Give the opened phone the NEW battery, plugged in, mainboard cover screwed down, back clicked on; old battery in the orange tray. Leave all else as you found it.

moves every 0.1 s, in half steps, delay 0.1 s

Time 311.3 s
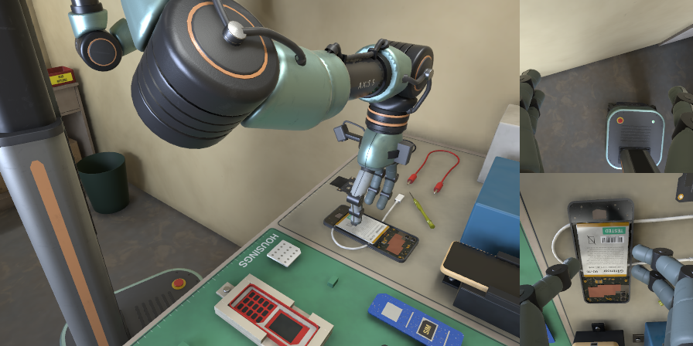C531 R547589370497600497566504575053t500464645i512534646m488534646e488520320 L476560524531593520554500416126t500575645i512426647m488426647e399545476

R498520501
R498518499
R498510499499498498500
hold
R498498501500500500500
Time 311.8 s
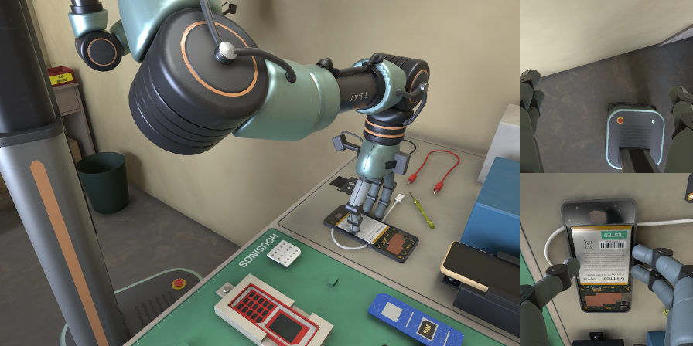C531 R547594370498600497566504575053t500464645i512534646m488534646e486523323 L476560524531593520554500416126t500575645i512426647m488426647e399545476

hold
hold
hold
R498502499
R498504499
R498504499
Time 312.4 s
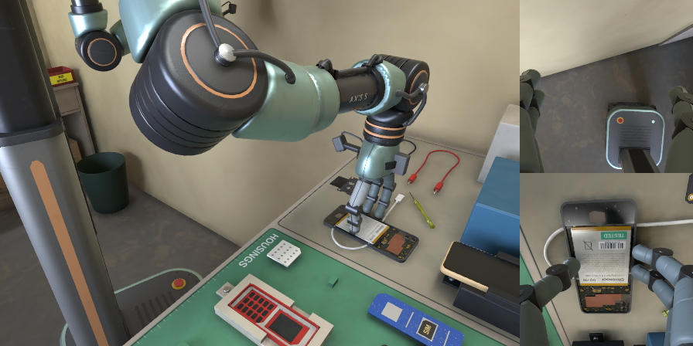C531 R547594370497600497566504575053t500464645i512534646m488534646e486523323 L476560524531593520554500416126t500575645i512426647m488426647e399545476

R498504499
R498506499
R498506499
R498498499
hold
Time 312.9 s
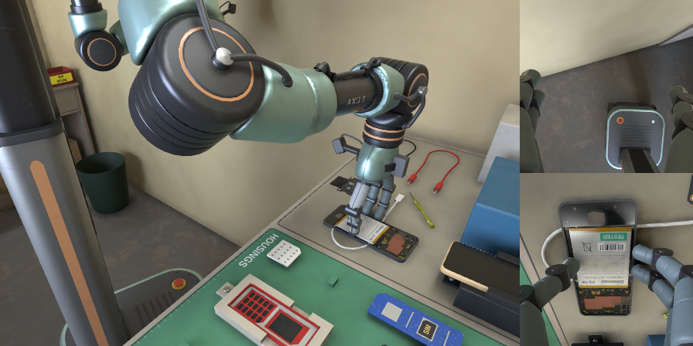C531 R547595370497600497566504575054t500464645i512534646m488534646e486524324 L476560524531593520554500416126t500575645i512426647m488426647e399545476

Ri500501501m500501501
Rm500501500
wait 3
R498500499i500499499
R498502499m500499500
Rt500505500m500495500
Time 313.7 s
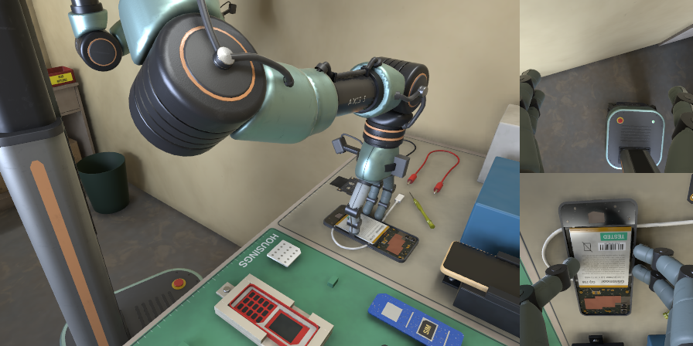C531 R547595370497600497566504575055t500464645i512536647m488536646e486524324 L476560524531593520554500416126t500575645i512426647m488426647e399545476

hold
R498504499m500501500
Rt500505500m500501500
R496504499
hold
Rt500505500i500500501
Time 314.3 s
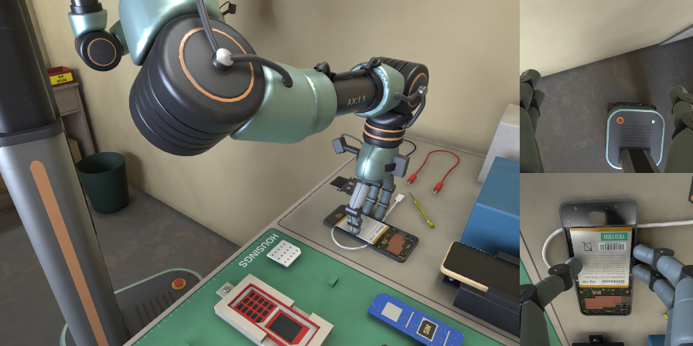C531 R547595370497600496566505575052t500467645i512536646m488536646e486524324 L476560524531593520554500416126t500575645i512426647m488426647e399545476

Rt500506499i500496500m500495500
hold
Rt500505499i500495499
R498502499
R498498499i500496500
Rt500506499
Ri500497500
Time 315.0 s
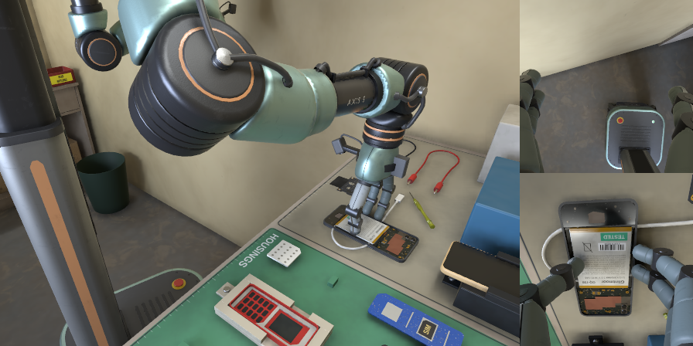C531 R547595370497600497566504575049t500468645i512534646m488534647e486524324 L476560524531593520554500416126t500575645i512426647m488426647e399545476

hold
hold
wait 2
R500498500495500503500
R499498502492500506500
R499498502m500496499
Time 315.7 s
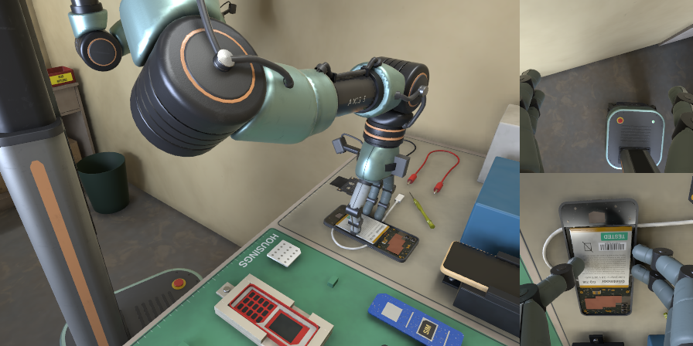C531 R547595370496600495566506575049t500469645i512534646m488535647e486524324 L476560524531593520554500416126t500575645i512426647m488426647e399545476

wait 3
Rm500497500
Ri500496500m500496500
hold
Rt500503499i500497500m500497500
Rt500499500i500498500m500498500
Rt500498500i500499500m500499500
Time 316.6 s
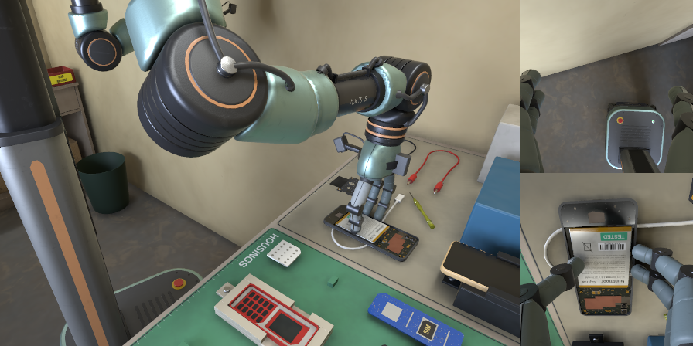C531 R547595370495600494566508575049t500468645i512534647m488534646e487526327 L476560524531593520554500416126t500575645i512426647m488426647e399545476

Rt500498500
Ri500499500
Rm500499500
R496496499i500498500
R496492499
R498486499m500498500
R498478499502500499500m500499500
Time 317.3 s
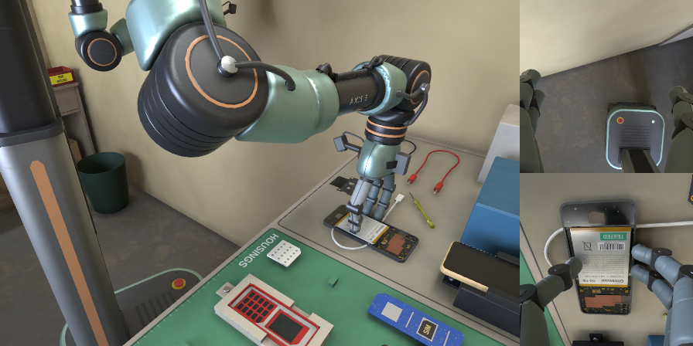C531 R547594370495600494566508575050t500466645i512533647m488534646e487526326 L476560524531593520554500416126t500575645i512426647m488426647e399545476

R498474499503500497500t500498500i500502500m500502500
R496476499505500495500
R498482499505500495500
R498490499
hold
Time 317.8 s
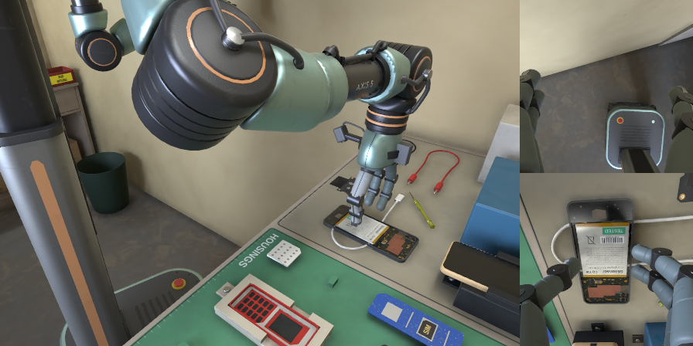C531 R547589370497600497566504575053t500464645i512534647m488534646e488520320 L476560524531593520554500416126t500575645i512426647m488426647e399545476

hold
hold
R498508499
R496518499
R496520499
R498518501
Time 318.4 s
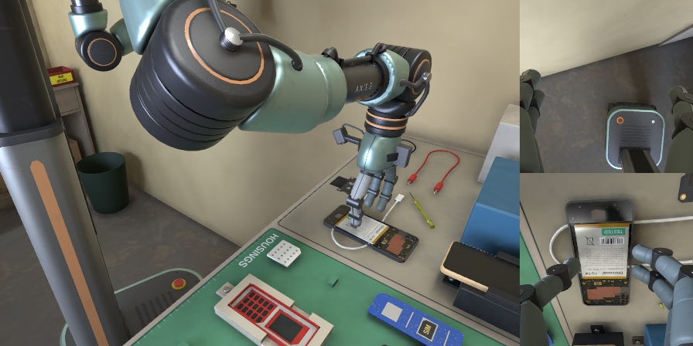C531 R547591370498600497566504575053t500464645i512534647m488535646e487521321 L476560524531593520554500416126t500575645i512426647m488426647e399545476

R498510501
hold
R498498499
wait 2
R498500499
R498504499
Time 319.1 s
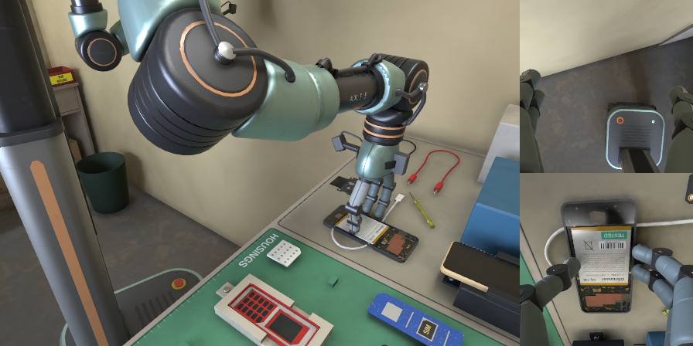C531 R547594370498600497566504575053t500464645i512534647m488535646e486523323 L476560524531593520554500416126t500575645i512426647m488426647e399545476

R498506501
R498506501
R498504499
R498506499i500501500
R498510499
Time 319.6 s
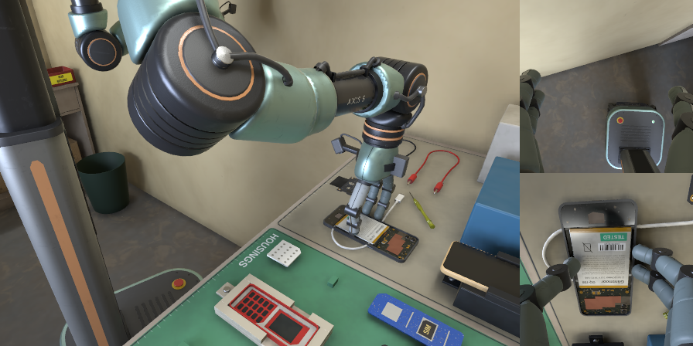C531 R547595370498600497566504575053t500464645i512534647m488535646e486524324 L476560524531593520554500416126t500575645i512426647m488426647e399545476

R498498499
hold
hold
hold
hold
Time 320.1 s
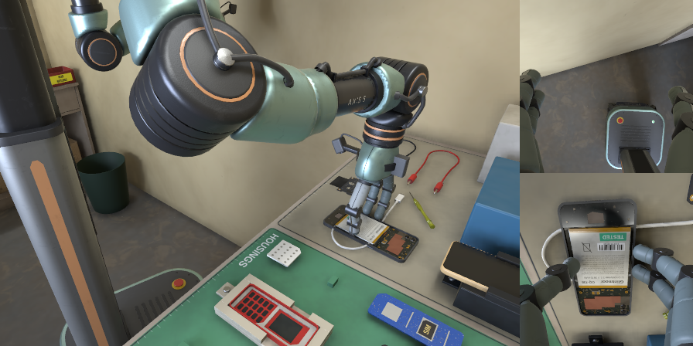C531 R547595370497600497566504575054t500464645i512535647m488535646e486524324 L476560524531593520554500416126t500575645i512426647m488426647e399545476

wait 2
R499502498
Rt500505500i500495500m500495500
hold
R498504499i500499500m500500501
Rt500505500i500501500m500501500
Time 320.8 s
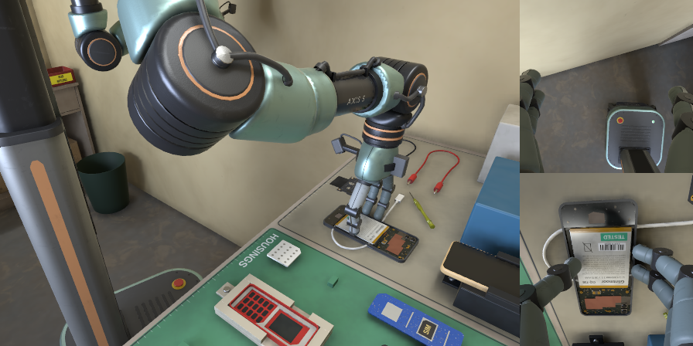C531 R547595370498600497566504575051t500466645i512534647m488534647e486524324 L476560524531593520554500416126t500575645i512426647m488426647e399545476

Rt500501500i500499500m500499500
Rt500505499i500494499m500494499
Rm500493499
Rt500505499m500494499
Rt500506499
Rt500507499
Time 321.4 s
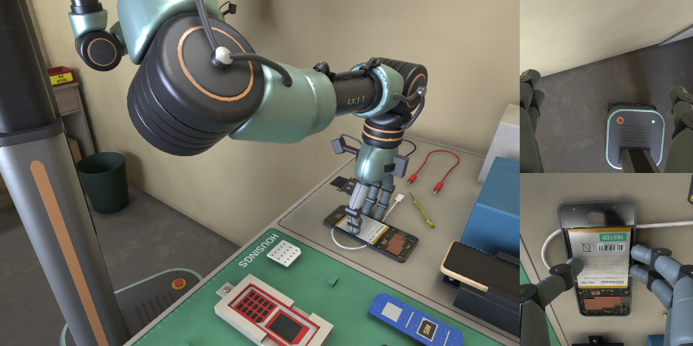C531 R547595370498600497566504575048t500467645i512533646m488533646e486524324 L476560524531593520554500416126t500575645i512426647m488426647e399545476

Rt500508498i500494499m500494499
Rt500509498
Rt500510498i500493499m500493499
Ri500492499m500492499
Rt500511497
Rt500512497i500493499m500493499
Rt500513497i500492499m500492499
Rt500514497i500491499m500491499
R498502499t500515497
Rt500516496i500490499m500490499
Ri500489498m500489498
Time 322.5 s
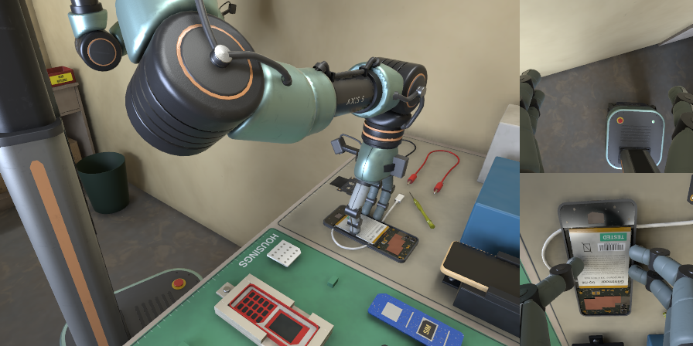C531 R547595370498600498566503575046t500468645i512531646m488531646e486523323 L476560524531593520554500416126t500575645i512426647m488426647e399545476

Rt500517495m500488498
Rt500518495i500488498
Rt500519494i500487497m500487497
Rt500520494i500486497m500486497
Rt500521494
Rt500522493i500485497m500485497
Rt500523493i500484497m500484497
Ri500484496m500484496
Rt500524492i500483496m500483496
Rt500525492i500482496m500482496
Rt500526491
Rt500527490i500481495m500481495
Rt500528490i500480495m500480495
hold
Rt500529489i500479494m500479494
Rt500530489i500478494m500478494
Rt500531488
Ri500477494m500477494
Rt500532487i500476493m500476493
Rt500533487
Rt500534486i500475493m500475493
Rm500474492
Rt500535485i500474492
Rt500536485i500473492m500473492
Rt500537484m500473491
Rt500537483i500472491m500472491
Rt500538483i500471491m500471491
Rt500539482m500471490
Ri500470490m500470490
Rt500540481
Ri500469490m500469490
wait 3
Rm500469489
hold
R498500499
R498498499
hold
Ri500469489
